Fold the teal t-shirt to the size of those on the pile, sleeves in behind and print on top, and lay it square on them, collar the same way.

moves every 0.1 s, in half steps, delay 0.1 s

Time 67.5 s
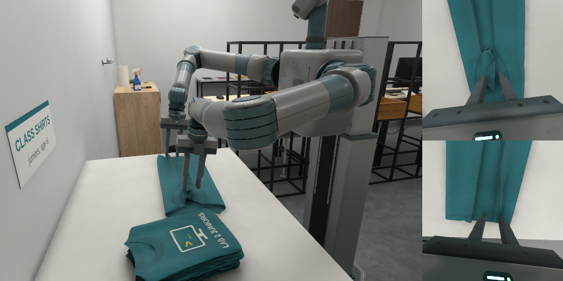C519 R452614547486599496404485475036e478510624 L480611465486599496596515525035e518534389

hold
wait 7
R500500498503500491493 L510500500502500498500
R495504497504500483486 L518500501501500496500
R495506495505500479500 L525500502501500494500
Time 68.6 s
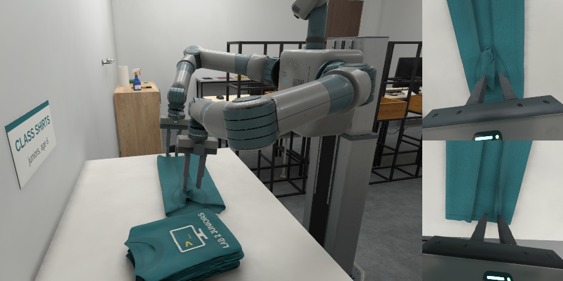C519 R452615547490599498404490475022e477510623 L481612465487599497596513525035e519534389

R497506494505500479500 L525500502501500494500
R506504497504500485500 L525502502501500494500
R514502500 L525502502503500493500
R521500505 L525500502503500493500
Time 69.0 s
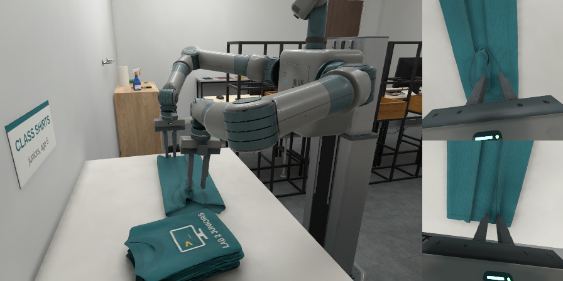C519 R452616546500600500403500475022e475511619 L485612466491600498596509525035e519535388

R523498507 L527500502501500494500
R523498505 L527500502501500494500
R521498505 L525500502501500494500
R521498505 L525500502501500494500
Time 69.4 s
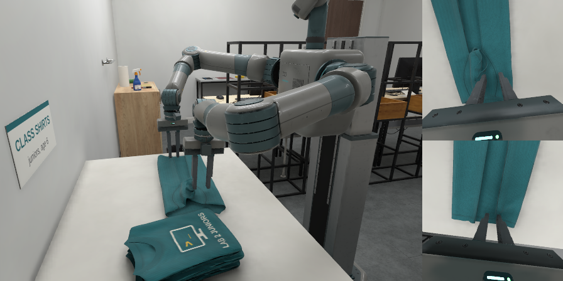C519 R456616547500600500403500475022e476511621 L490612467495600499597505525035e520535388

R521498505 L525500502501500494500
R523498505 L527502502503500493500
R523496505500500500503 L525498502503500493500
R518482501 L519486505
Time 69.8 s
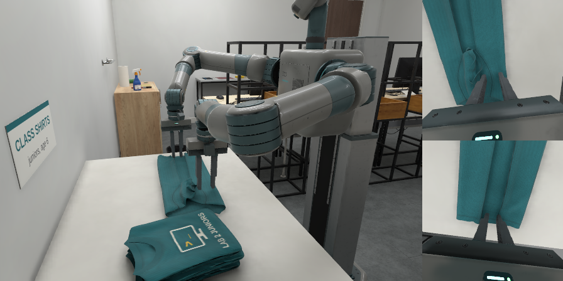C519 R459616548500600500403500475025e477511623 L494613467499600500597501525035e520536387

R516466500500500500503e504480499 L513472508
R514448496e506468501 L510458513e489470510
R514440496 L508450515
R514440496 L508448515
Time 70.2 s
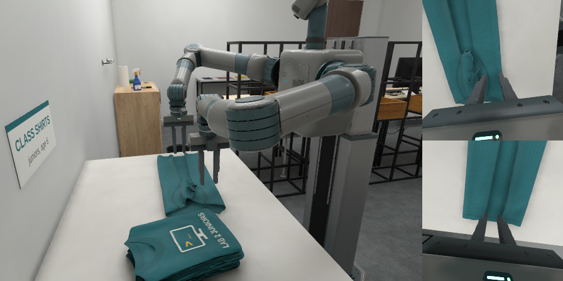C519 R462609548500600500403500475028e478506624 L496607469500600500597500525035e519532388

R512448496 L508456511
R508466497 L507470507
R506484499502500500503
hold
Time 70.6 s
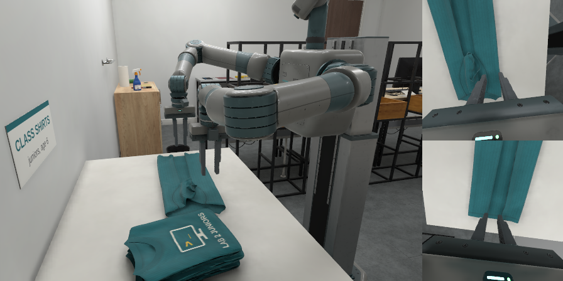C519 R463602548500600500403500475031e480503625 L496601471500600500597500525035e518528389

R502498500
hold
hold
hold
L483502493500500500493
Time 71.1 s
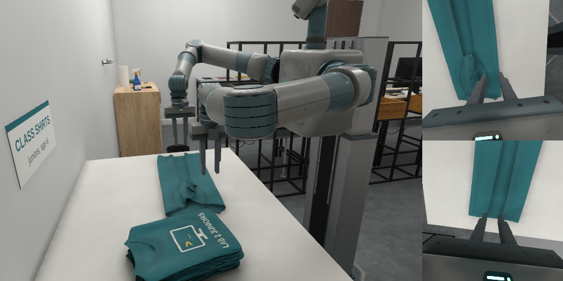C519 R463602548500600501403500475031e479503625 L496601471500600500597500525035e518528389

L463504485500500500482
L442508478
L431510474500500500491
L427516473
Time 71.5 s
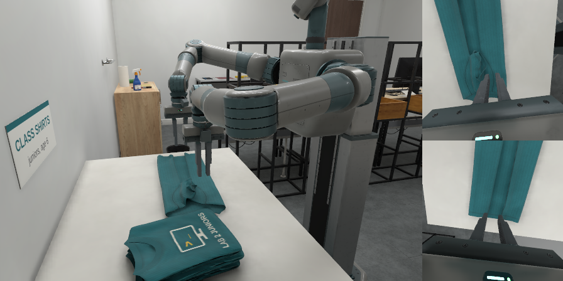C519 R463602548500600501403500475031e479503625 L487602468500600500597500525007e518529389

L427520473500500500493
L434522476
L444524478
L465528485
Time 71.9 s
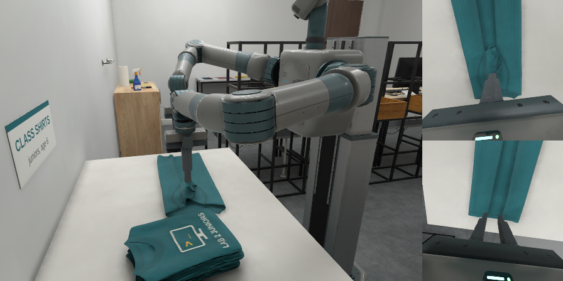C519 R463602548500600501403500475031e479503625 L475606463501600500597499525000e517531390

L487530494
L506530501
L521526505
L531520505e504510497
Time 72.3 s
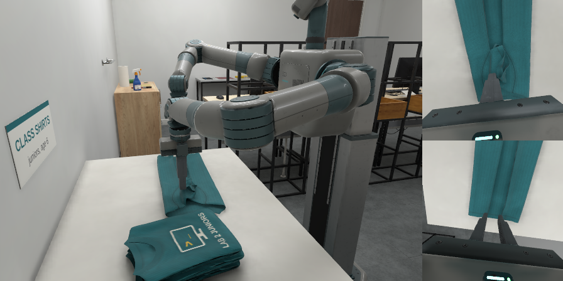C519 R463602548500600500403500475031e479503625 L474612463501600500597499525000e517535390

L537512506e505502493
L540508508e505502493
L540506510e504508497
L540506510
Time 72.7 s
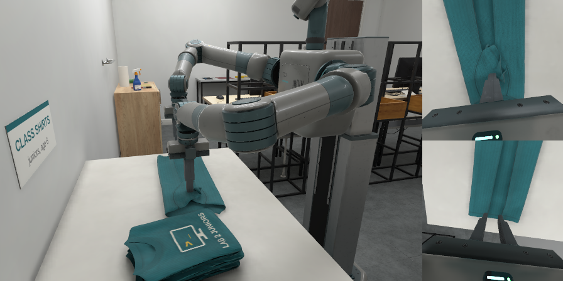C519 R463602548500600500403500475031e480503625 L481614464500600500597500525000e518535389

L540508508
L538510508500500500500
L538510508
L536508509
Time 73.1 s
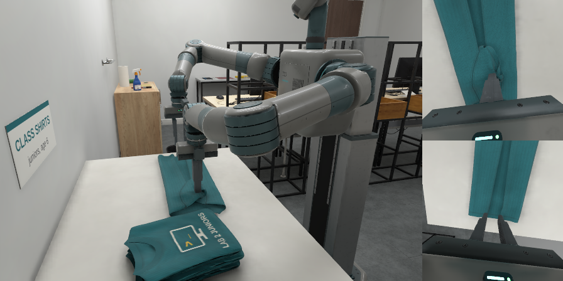C519 R463602548500600500403500475031e479503625 L487616466500600500597500525000e519537388

L531504507
L523502505
L514498502
L512482500
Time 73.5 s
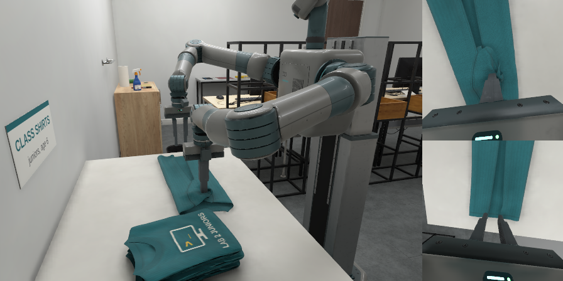C519 R463602548500600500403500475031e479503625 L491616467500600500597500525000e520538388

L512462502
L512440502
L514430502
L510446500
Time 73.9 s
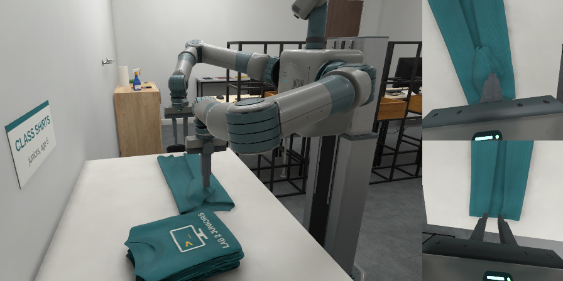C519 R463602548500600501403500475031e479503625 L493608467500600500597500525000e520533387

hold
hold
hold
R506498499498508500500 L485496508500494500500
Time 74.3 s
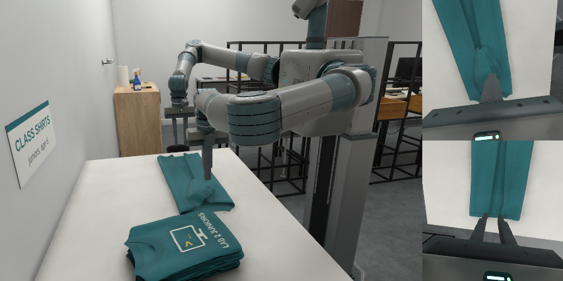C519 R463602548500600501403500475031e479503625 L494604467500600500597500525000e520531387

R510500500498516500500 L470494517500486500510
R512500502498524500500 L459492524500480500507
R513502504498528500503 L456492529500478498500e470494541
R515502504498530502500 L452492533498474498500e466492546
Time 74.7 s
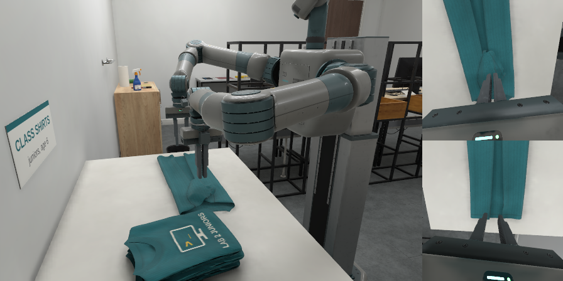C519 R465602548500600499401500488033e480504626 L487604471501600500594499535004e516531392

R517502504498534502500 L451490538498472500506e465492550
R519502503498536502500e502502502 L451490540500470500500
R519502503498540500500e503500504 L450490542500468500500
R519502503498540500500e503500506 L448490546500466500500
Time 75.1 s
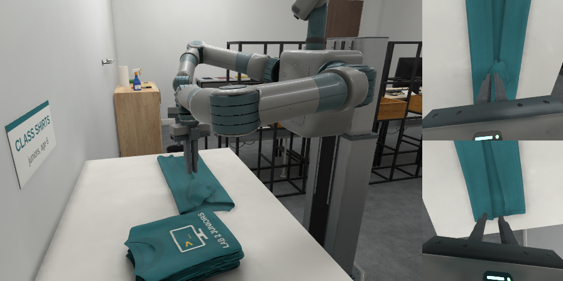C519 R467603549498600498400499510034e481504628 L478602478502600499586498552010e510529400

R521504505498542500503e503504506 L449494550500466500506
R521504505498544502500 L449494552500464500500
R523502505498546502500 L452494554498462498503
R521502505498546502500 L452496556498462498500
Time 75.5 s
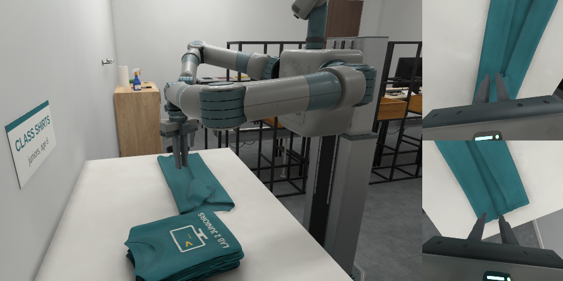C519 R471604550497600498407498536037e482504629 L468601487504600499572498569019e504529412

R523502505496546503504 L454498558498462498504
R521504505496546503500 L454500559500460500500
R523504505498544500500e503506506 L457502561500460500504
R521504503498544500500e500504500 L459504561500460500500
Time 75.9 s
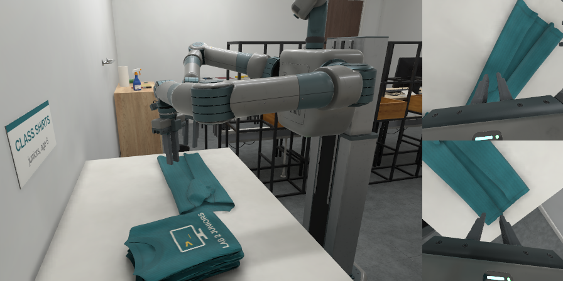C519 R474605551495600497421498561041e483506632 L460601498505600499553498585027e499529425

R521502503498544500500 L461508561500460500503
R521502503498542502500 L463510562500460500500
R521504503498540502503 L465514564498460500504
R519504503498538502500 L469514563498462500500
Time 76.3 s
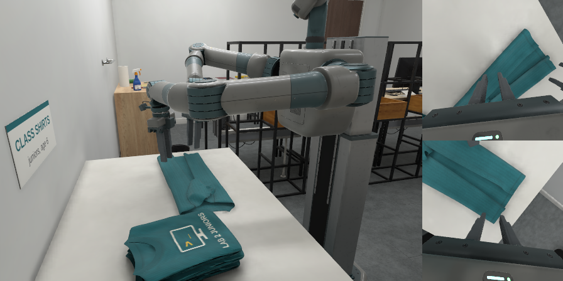C519 R478606552494600497440499580044e483507632 L452603509507600500530498595034e496531439

R517502504498538502500 L471516561498462500503
R517502504498534500500 L475516560500462500500
R516500502498532500500e502504502 L479516560500464500500
R514500502498528500500e503502504 L480518558500466500500
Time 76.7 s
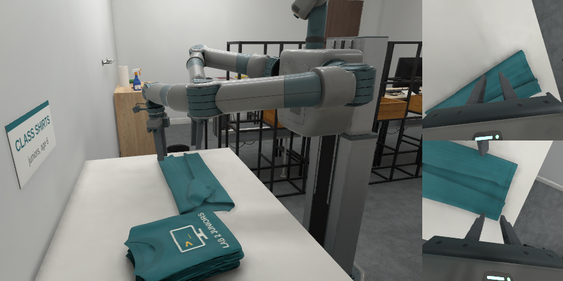C519 R480607553492600497459500591044e484509633 L447607521508600501507499600037e494533453

R512502502498524502503e500502498 L484518555500466500505
R506508501e498508498 L488518552500468500500
R502516498500506500500 L492518552500470500500
R497522496 L493518550498472500500
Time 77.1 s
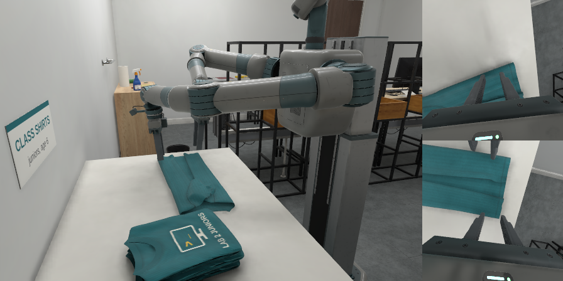C519 R481608553491600497469500595047e484510633 L444611531508600502486499599042e495536466

R493526495 L497514547498474500504
R493526497 L500512542500478500500
R495522497 L503510536500482500500
R497512496 L503506522500488500500
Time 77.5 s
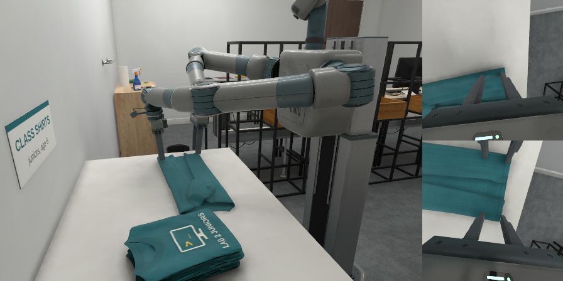C519 R480613552492600497469500595047e482513632 L443613539509600503472500596046e496537476

L503502510
hold
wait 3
L504496497
hold
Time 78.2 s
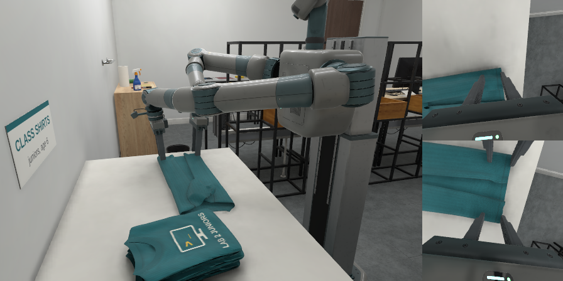C519 R479614552492600497469500595047e482513632 L443614540509600503470500595046e497538477

hold
hold
hold
R501506494 L507504495
R500514490 L509512493
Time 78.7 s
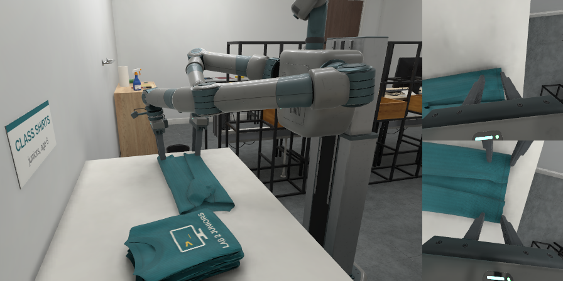C519 R479614552492600497469500595047e482514631 L443614540509600503470500595046e497538477

R500518490 L509516493
R501516494 L505516495
R504514499500500500497 L504514497
R504510499 L504510499
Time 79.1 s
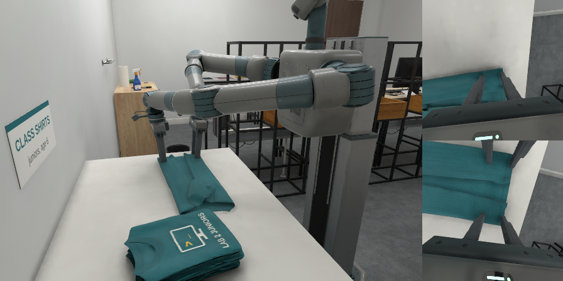C519 R479617551492600497469500595044e481516630 L444617539509600503470500595046e497540476

L502506500
hold
R502502500
hold
R502502500500502500503
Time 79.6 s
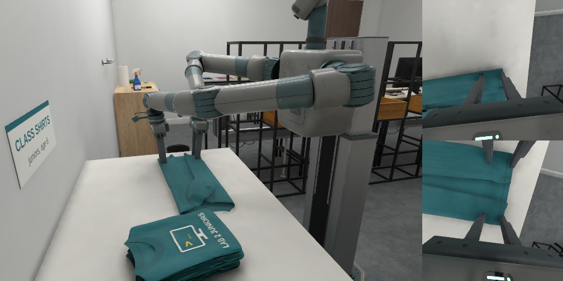C519 R479618551492600497469500595044e480516630 L444618539509600503469500595046e497540476

hold
hold
R502502500500500500497
hold
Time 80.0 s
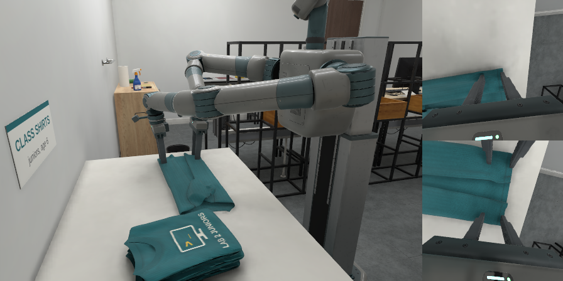C519 R479618551492600497469500595047e480516630 L444618539509600503469500595046e497540476

hold
hold
R503500495 L504500497
R503500493500500500495 L505500493500500500492
R505500491 L505498491
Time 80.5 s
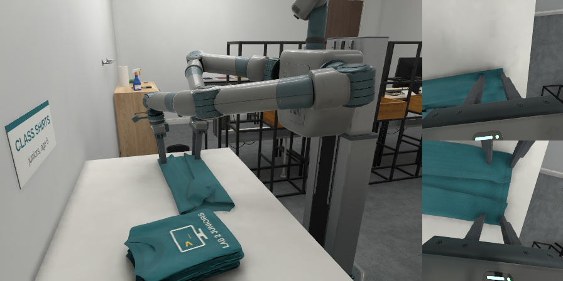C519 R479618551492600497469500595039e480516629 L444618539509600503469500595046e497540476

R505500491500500500493 L505498491500500500494
R507500491e495498491 L505498491
R505500493500500500493e495494491 L505498491500500500493
R505500493e495496493 L505498491
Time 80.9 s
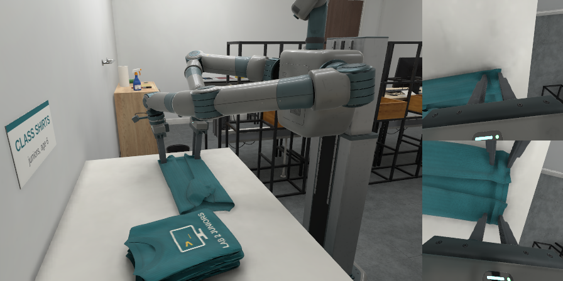C519 R480618550492600497469500595026e479516628 L444618538509600503469500595025e496540474

R505500491500500500493 L505500491500500500493
R505500491 L505500491
R505500491500500500493 L505500491500500500493
R505500491 L505498491
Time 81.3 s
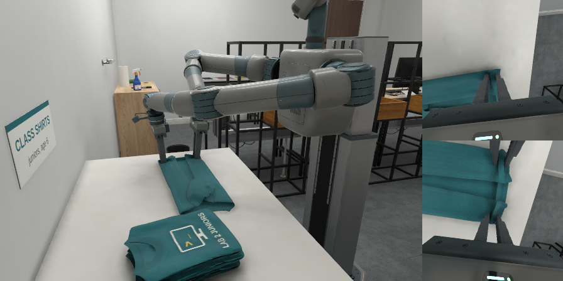C519 R480618548492600498469500595013e478515626 L445618537509600503469500595012e496540472

R505500491500500500495 L505498491500500500495
R505500491 L505498491
R505500491 L505500491
hold
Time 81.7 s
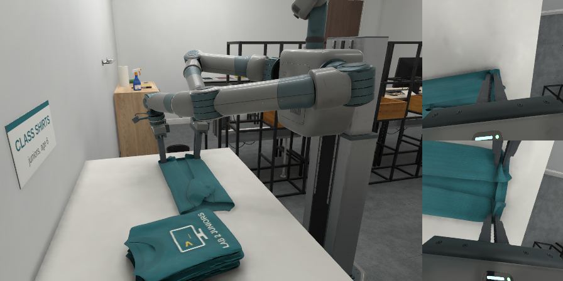C519 R480618547492600498469500595008e478516625 L445618535509600503469500595008e496540470

hold
R504502497500500500496
hold
hold
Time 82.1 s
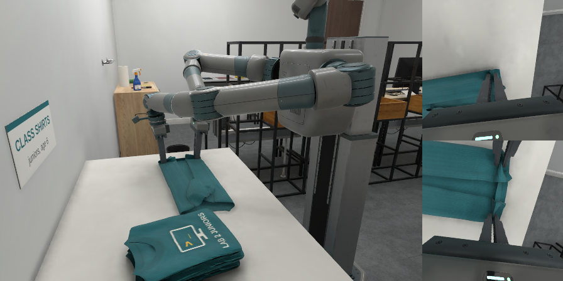C519 R480618547491600497469500595006e477516625 L445618535509600503469500595008e496540470

hold
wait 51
R507484491502500502500 L506482489504500501500
R509468482506500501500 L509466480507500503500
R512452472509500503500 L510450470509500503500
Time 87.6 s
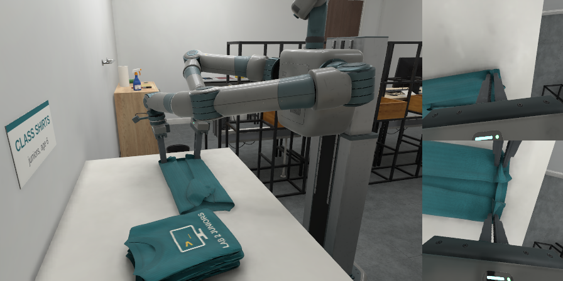C519 R481616546491600498469499595006e476514623 L446616534508600504469499595008e495539466

R511446468509500503500e480456450 L513444466509500503500
R513440466509500503500 L513440464509500503500
R515438463509500503500 L515438463509500503500
R516436459510500502500 L514434461508500501500
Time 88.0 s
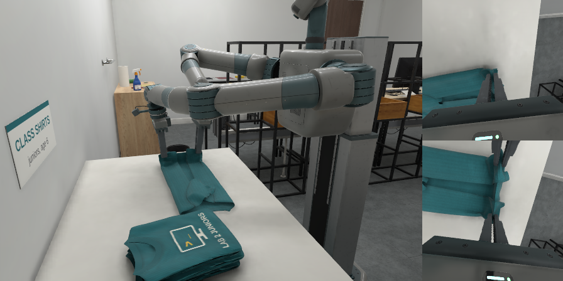C519 R483606540489599504470493595006e473506613 L448606528506599509470493595008e494534453

R516436457510500502500 L516432457508500501500
R515434453509500503500 L517434453508500501500
R517434451509500503500e492444430 L517434451509500503500
R519434449509500503500e495442426 L519434449509500503500
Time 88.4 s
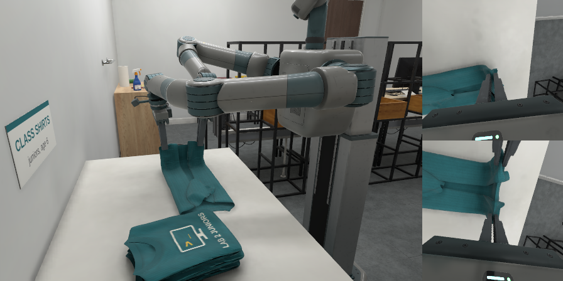C519 R485594532487599509470487595006e471497601 L450594520504599514469488594008e495529440

R520436446509500503500e498444421 L518436447509500503500
R520438444509500503500 L520438442508500501500
R520442442508500501500 L520442442508500501500
R519448440509500503500 L521448440508500501500
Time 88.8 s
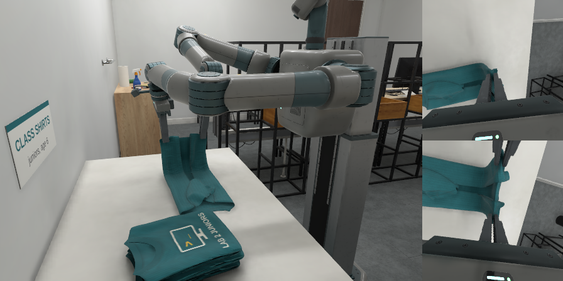C519 R489583522486598514470482594006e471487586 L453583510503598520470482594008e498525426

R521452438509500503500 L521452440509500503500
R521458438509500503500 L523458438509500503500
R523464436509500503500 L521464438509500503500
R523474438509500503500e511478411 L521472436508500501500
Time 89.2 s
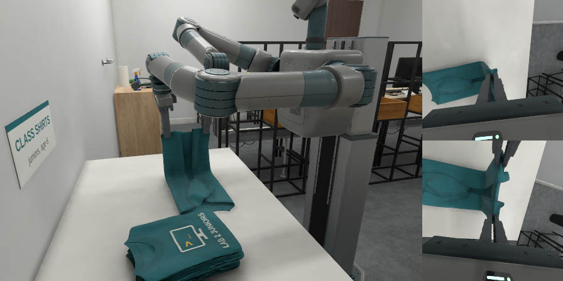C519 R492576511484597519471477593006e473481571 L457575499500597525470476592008e503522413

R523480436509498503500e513482409 L521480436508500501500
R521490436509500503500e513490411 L523490436508500501500
R521498440507500503500 L522498442509502503500
R516502459504500501500 L516500459
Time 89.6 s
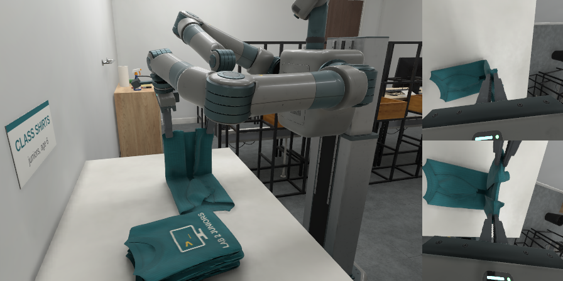C519 R496573499483595525471471591006e475478555 L461573488499595530470471591008e510524400

hold
hold
hold
hold
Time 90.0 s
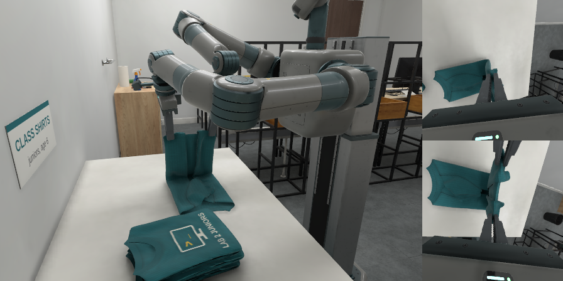C519 R497574497483595525471470591006e476478551 L462573485499595531471470591008e512525397

hold
hold
L500500502
hold
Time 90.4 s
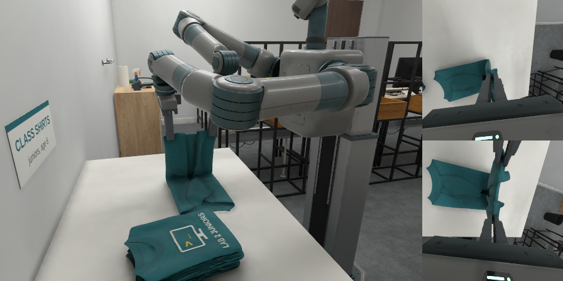C519 R497574497483595525471471591006e476478551 L461573485499595531471470591008e512525397

L501500504
hold
hold
hold
R507506479504500501500 L509506478504500501500
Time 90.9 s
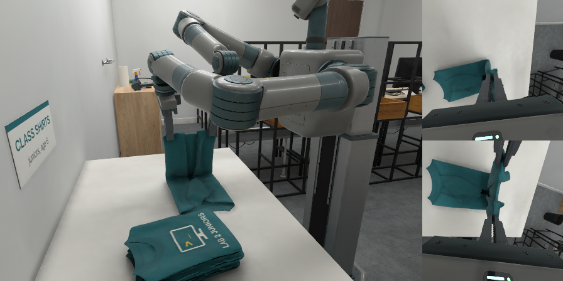C519 R497574497483595525471471591006e476478551 L461574486499595531471470591008e511525398

R514514457507500503500 L516514457506500501500
R521522440509500503500 L519522440509498503500
R523528436509500503500 L521528436509500503500
R522536442509500503500 L521536440509500503500
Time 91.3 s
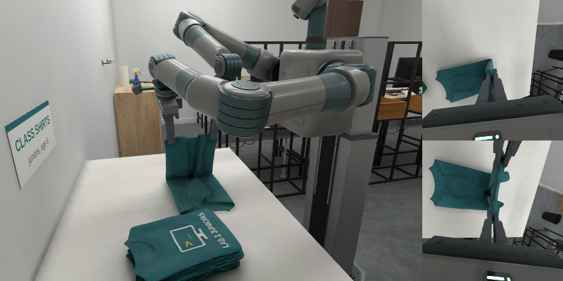C519 R499577489481594529471467590006e478481538 L464576478498594535471466590008e518529388

R520542446509500503500 L520542444508500501500
R518546447507500503500 L518546447509500503500
R518550447507500503500 L519548449509500503500
R517552449507500505500 L519552451507500503500
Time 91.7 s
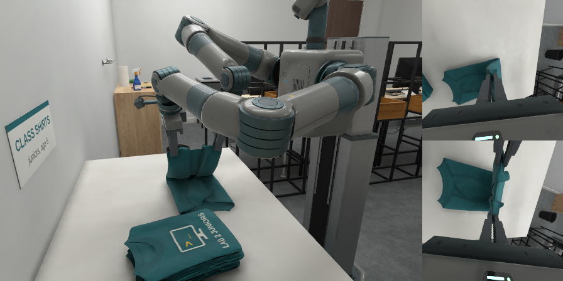C519 R502584479480592534472461588006e482488523 L467584468497592540472461588008e528536379

R517556453507498505500 L517554453507500503500
R515556455507498503500 L515556455509500503500
R516556457507500503500 L516556457509500503500
R514554459507500503500 L514556459509500503500
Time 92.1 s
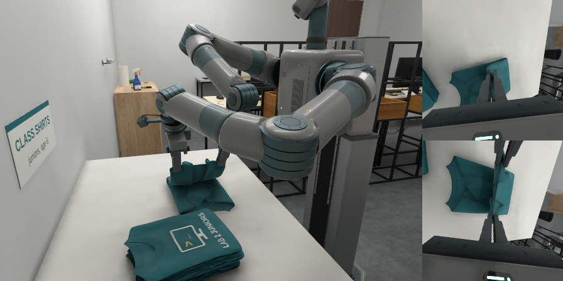C519 R505595470478590539472456585006e487497510 L470594459495590544473456586008e537543372

R515554463509500503500e519578449 L512554462507500503500
R513552466509500503500e517580455 L511552466507500503500
R512550470507500503500e516586459 L512550470507500503500
R510546472507498503500e508598474 L512546472509500503500
